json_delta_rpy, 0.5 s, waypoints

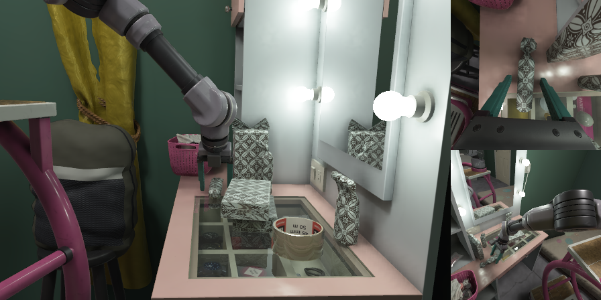R 528 541 20, -12 41 -91, 96 28 0, 62. Camera 861 -389 303, -31 93 -18, 95 32 2

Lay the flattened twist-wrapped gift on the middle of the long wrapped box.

{"arm": {"position": {"x": -0.5, "y": 0.2, "z": 0.3}, "rotation": {"roll": 0.0, "pitch": -0.1, "yaw": 0.3}, "grip": 0.37}}
